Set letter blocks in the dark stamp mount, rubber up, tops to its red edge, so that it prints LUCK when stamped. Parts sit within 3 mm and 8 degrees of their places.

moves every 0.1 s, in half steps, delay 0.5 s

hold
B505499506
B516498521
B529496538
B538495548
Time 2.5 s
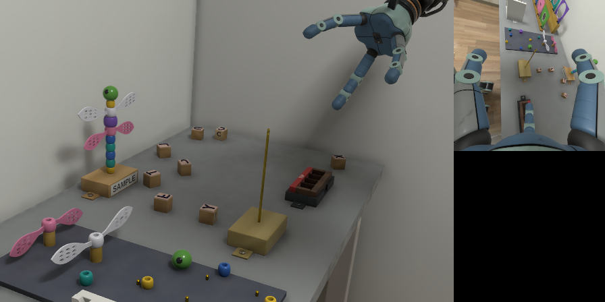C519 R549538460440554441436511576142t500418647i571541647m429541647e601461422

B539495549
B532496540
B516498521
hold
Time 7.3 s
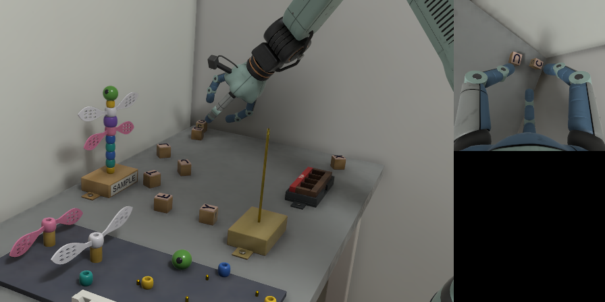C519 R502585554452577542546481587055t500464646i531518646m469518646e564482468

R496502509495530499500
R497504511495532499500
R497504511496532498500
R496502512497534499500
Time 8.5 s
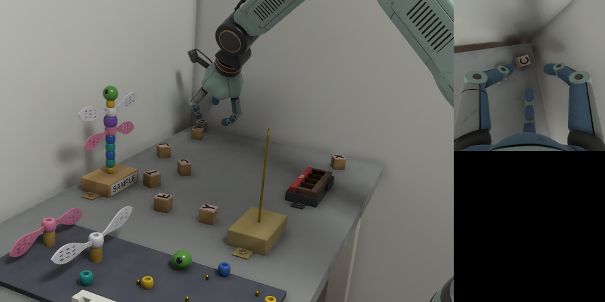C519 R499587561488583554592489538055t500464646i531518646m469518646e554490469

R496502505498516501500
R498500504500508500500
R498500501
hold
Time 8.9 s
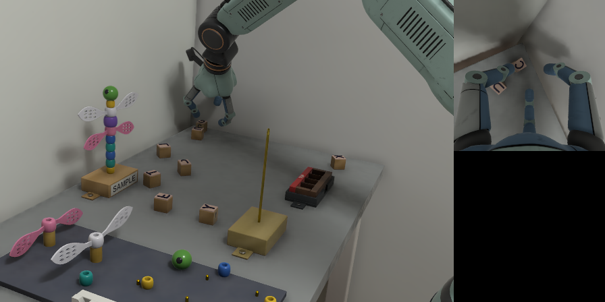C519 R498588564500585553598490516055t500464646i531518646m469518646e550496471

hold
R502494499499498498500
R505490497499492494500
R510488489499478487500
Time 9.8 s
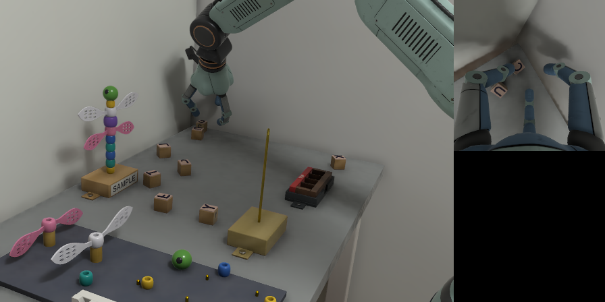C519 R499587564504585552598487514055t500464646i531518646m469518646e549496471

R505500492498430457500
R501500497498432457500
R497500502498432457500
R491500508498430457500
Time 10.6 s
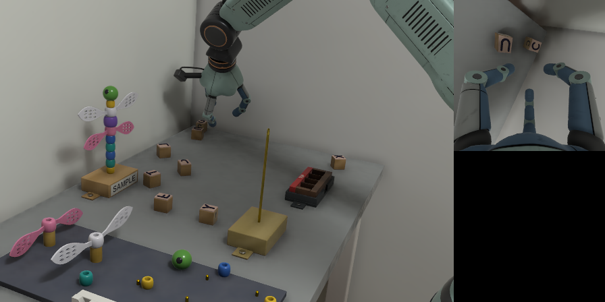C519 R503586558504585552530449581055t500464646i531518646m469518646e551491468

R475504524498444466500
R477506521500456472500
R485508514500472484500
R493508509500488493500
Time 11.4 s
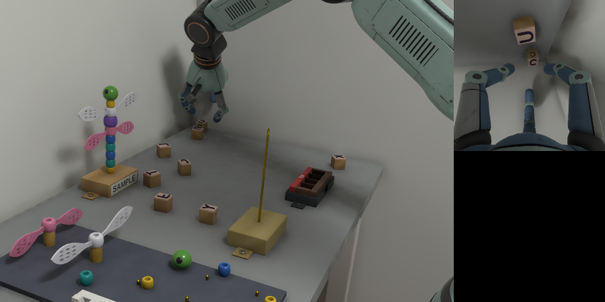C519 R494587566504585552430465562055t500464646i531518646m469518646e546501474

R500502500t500506500i495497500m505497500
R499516505t500512500i490494500m510494500
R496532509498498501500t500512500i490494500m510494500
R496534509t500512500i490494500m510494500
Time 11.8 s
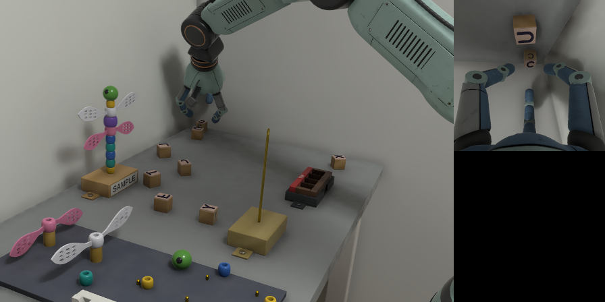C519 R494588567504585552427467560055t500464646i531518646m469518646e546502474

R498524504t500502499i497498499m503498499
R500512500t500506498i493496497m507496497
R500508500t500501500i499499500m501500500
Rt500504499i496498499m504498499
Rt500505499i494496498m505497499
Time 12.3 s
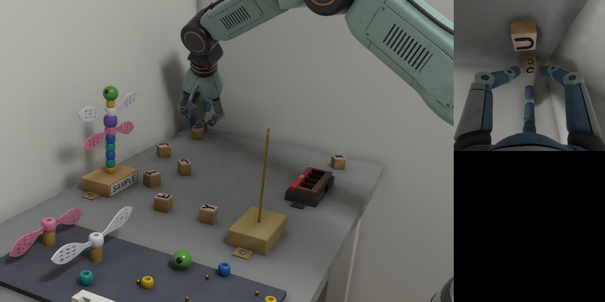C519 R493593568503586552427467560030t500477647i520512647m480512647e545506476

Ri494495497m505497498
R500500500
R500498500t500505498i495494497m502499499
R502490499
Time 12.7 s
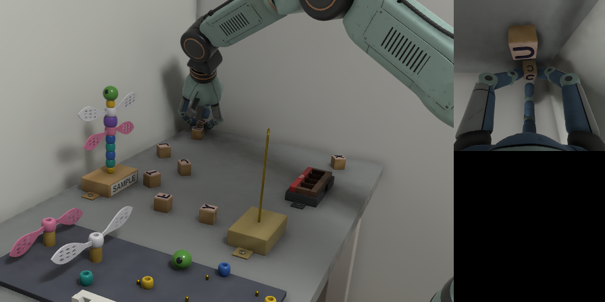C519 R493595568503586552427467560023t500480646i517511646m484510645e545507476

R505476497504496500500i495494498
R520458483510488497500
R537448468513478490500
R562458451517460483500
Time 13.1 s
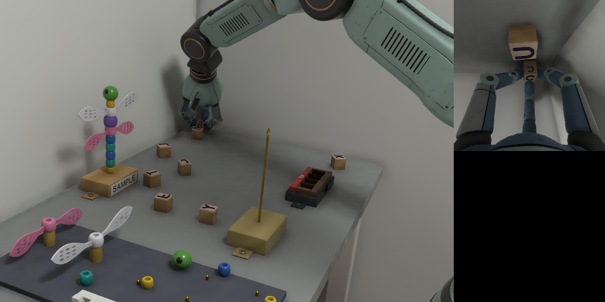C519 R493595568503586552427467560018t500481646i515511645m488507644e545507476

R584480438516446476500
R593494430510440478500
R599502424505438481500
R601504423499440487500i496493497
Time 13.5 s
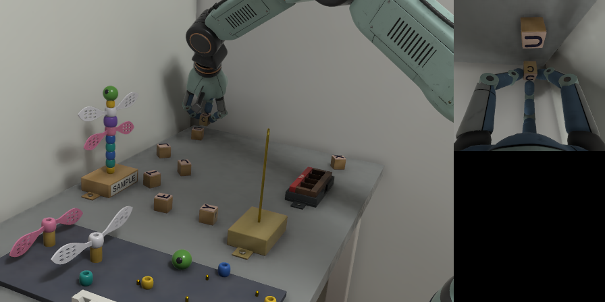C519 R498587565501582557421466550017t500481646i515511646m489507643e549496471

R601506423495442487500
R589506430495452491500
R575508443497462495500
R567508453499466498500
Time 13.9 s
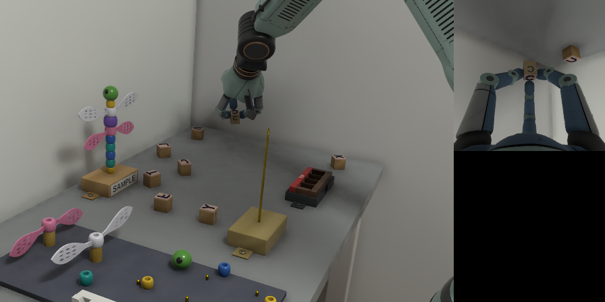C519 R516583550486577562403476508017t500481646i515511646m489507643e563477459

R578506447496464500500
R593504433491460501500
R600504426484458500500
R598504430479460501500
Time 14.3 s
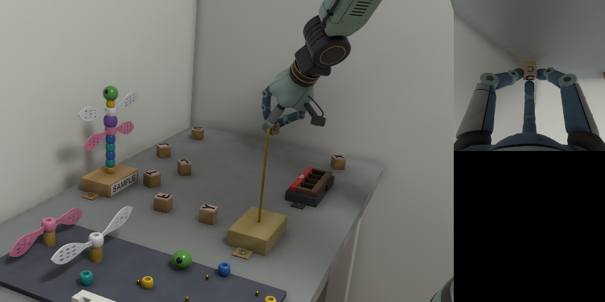C519 R535583534469580551406481472017t500481646i515510646m489507643e576467449

R587504439477466500500
R571504451476474498500
R547502469483482499500
R527500486490490499500
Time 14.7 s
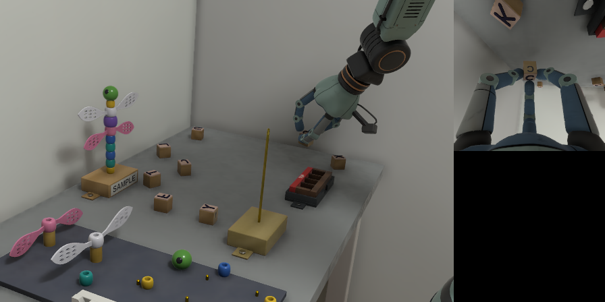C519 R553584519455582534419477447017t500481646i515510646m489507643e584463444

R510500497i497493498
hold
R499502503499500498500
hold
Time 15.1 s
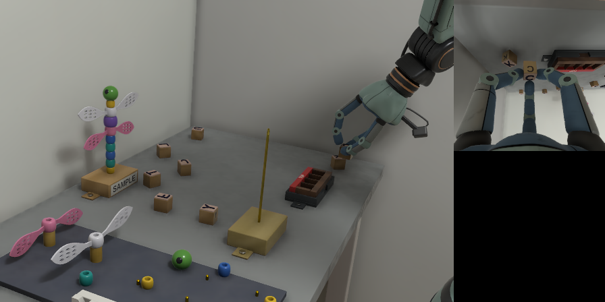C519 R568584507449585511431467435017t500481646i515510646m489507643e588463446

hold
hold
B501503500
B502510500
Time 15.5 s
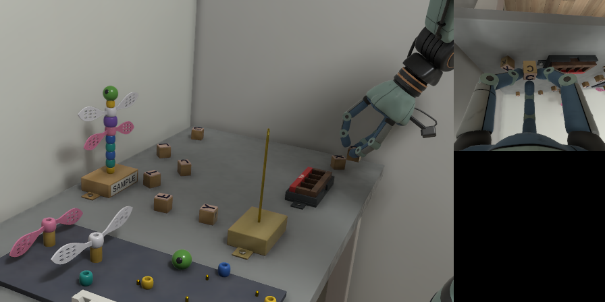C519 R569584506449586509432466435018t500481646i516510646m489507643e588463446

B505517500
R498498497 B507523500
B508528499
B509531499
B510532500
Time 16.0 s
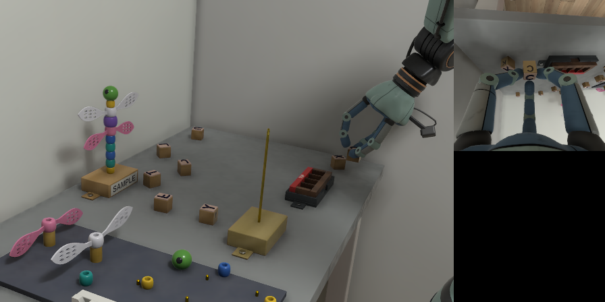C519 R569584506449586508432466435018t500481646i516510646m489507643e587463445

B510532500
B509531500
B507527500
B506521500
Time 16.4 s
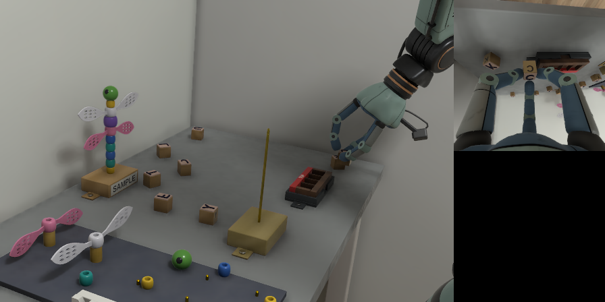C519 R561584498449586509432466435018t500481646i516510646m489507643e578463436

B505514500
B503508500
hold
hold
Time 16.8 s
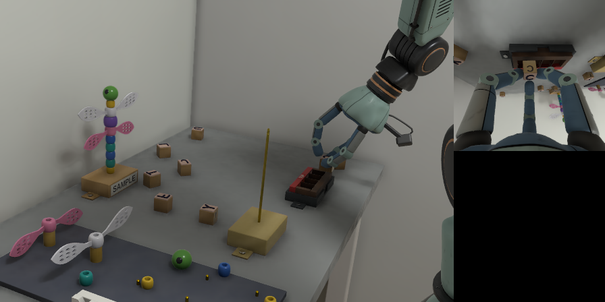C519 R550584487449586509432466435018t500481646i516510646m489507643e568463426

hold
hold
Ri495493497
hold
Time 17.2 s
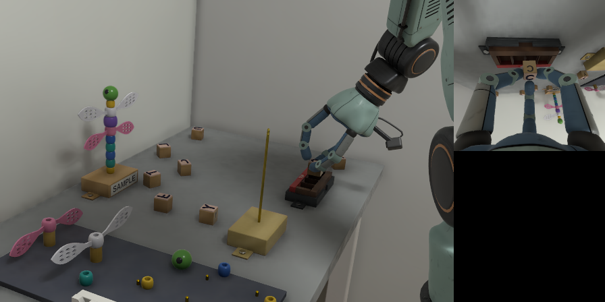C519 R546584483449586509432466435018t500481646i516510646m489507643e565463423

hold
R496502498
R492506495498502501500
R491508493
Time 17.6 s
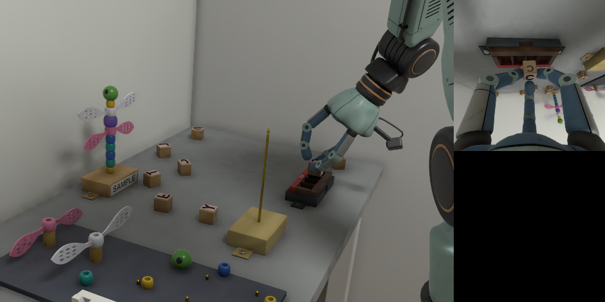C519 R546584483449586509432466435018t500481646i516510646m489507643e565463424

R491508493
R492508495
R497510499501502502500
R500510500
R500510500500500500500
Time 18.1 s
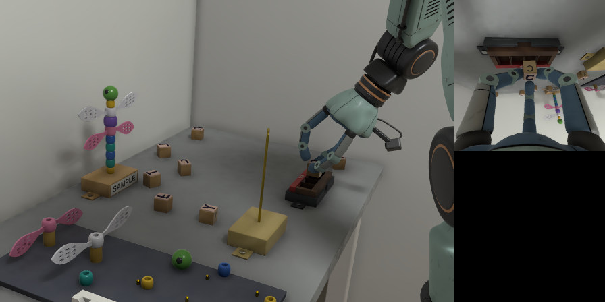C519 R545585483449586509431466436018t500481646i516510646m489507643e565463424

R500508500
R500508500
R500508500
R500508500
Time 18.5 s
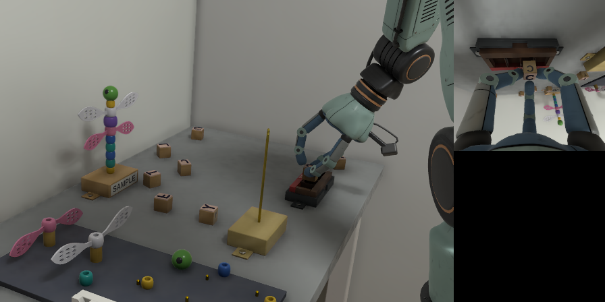C519 R544587482448585509431465436018t500481646i516510646m489507643e565464425

hold
hold
hold
R499502498t500502499i499496499
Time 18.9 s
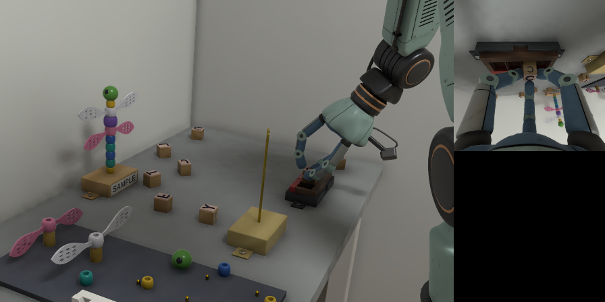C519 R544588482449585509431465436017t500482646i515510646m489507643e565464427

Rt500500501i499500500
R497502499t500498500i502501500m498501500
R498500501t500496500i504502500m496502500
R498498501t500489499i511505500m489506501
R500496500t500481500i516508501m482511503
R502490499503500501500t500486501i514506501m483510503
R500480500507500500500
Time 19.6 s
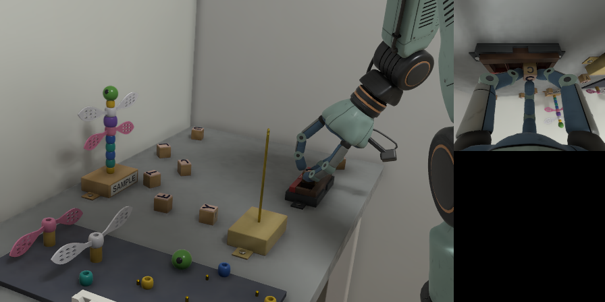C519 R544589482449585509431466436019t500480646i515512646m489507643e565464427

R493460504518500499500
R485444514528502497500m497501500
R467456534538504493500
R449476554542508489500
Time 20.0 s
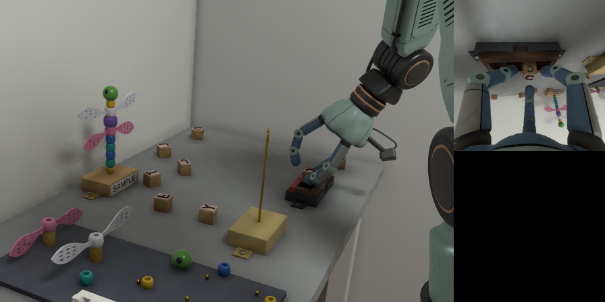C519 R544588482448585510431466436052t500463646i529518646m473516646e565464426

R434492572538510482500
R425496580535514477500
R421498582527518475500
R420500585517522471500
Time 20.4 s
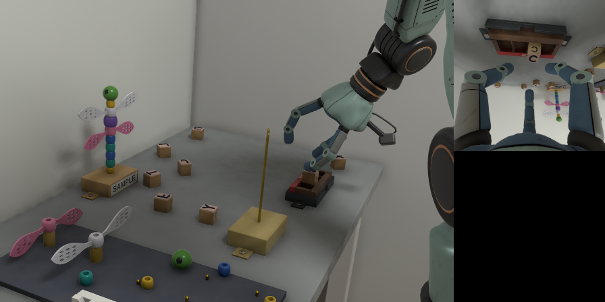C519 R540578487451583528430481431060t500462647i533519647m467519646e564461413

R418500589514530468500
R418496589513536467500
R424494583501538471500
R431498576489540478500
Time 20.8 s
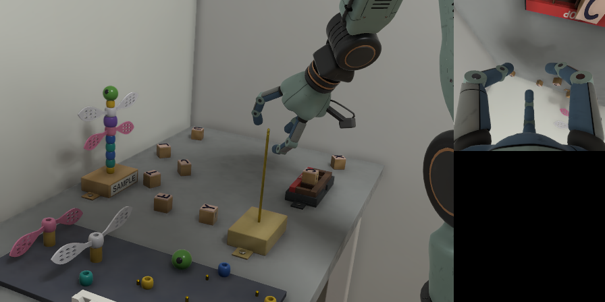C519 R526577504469580552423511437060t500462647i533519647m467519646e560462416

R437502570477536488500
R442506567466530502500
R445510568460526510500
R449524563458516516500
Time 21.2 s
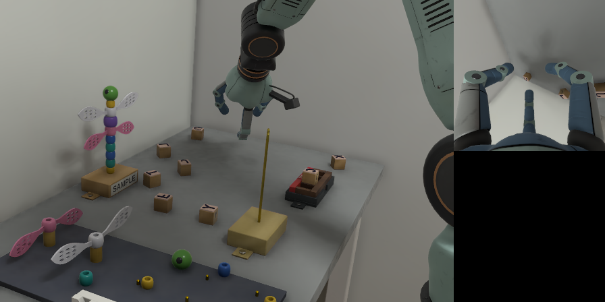C519 R510577524503580560415534459060t500462647i533519647m467519646e546471430

R453544558458504523500
R465546547465500523500
R481534530480498517500
R492520514492498510500
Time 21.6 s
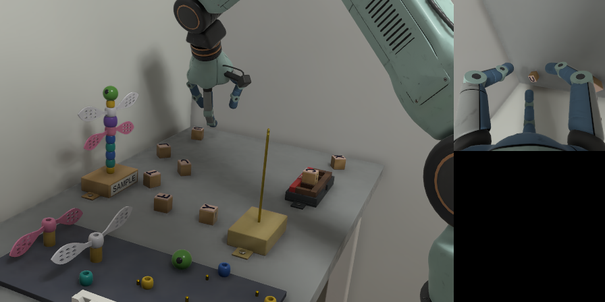C519 R498579539518592536408528473060t500462647i533519647m467519646e534490449

R496506505499498505500
R499500503
hold
hold
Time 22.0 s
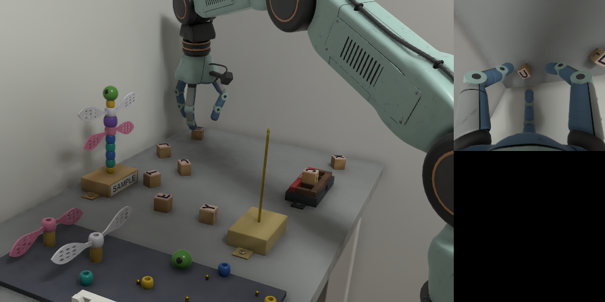C519 R490588548504599511405508470060t500462647i533519647m467519646e532514467

hold
R502518503t500507500i495497500m505497500
R504536507499500498500t500513500i490494500m510494500
R504536507t500513500i490494500m510494500
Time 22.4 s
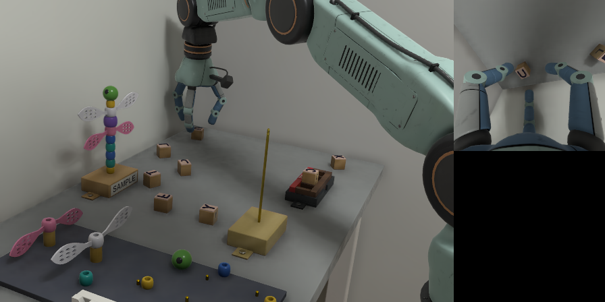C519 R489589549502599510405505470060t500462647i533519647m467519646e532515468

R503524505i489494500m510494500
R503514501t500506500i495497500m504498500
R500506500i495497500m504498500
Rt500503499i497498499m503499499
Rt500506497i493496497m508496497
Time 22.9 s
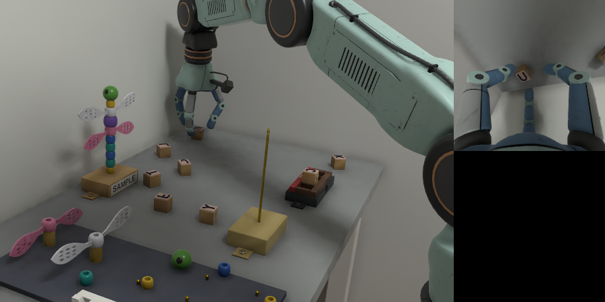C519 R490594549503599510405506470044t500471647i527516647m473515647e532519469

Rt500506497i493496497m508495497
R500500500t500506498
R500498500m505493498
R502490499
